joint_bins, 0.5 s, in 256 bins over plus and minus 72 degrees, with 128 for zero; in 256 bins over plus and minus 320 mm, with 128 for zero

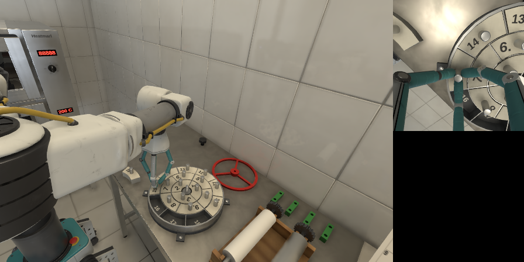R joints 71 100 -79 118 -91 82 -82, 309 -453 54, -4 0 -100, 16 -99 -1, 9, tips 0 -12 199, 10 6 199, -8 5 199. Torso joints 369. Base. Camera 6 -819 543, 70 50 -51, 61 -79 7

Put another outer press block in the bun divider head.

131 128 134 130 132 136 126 21 128 123 129 134 132 130 123 131 130 128 128 128 128
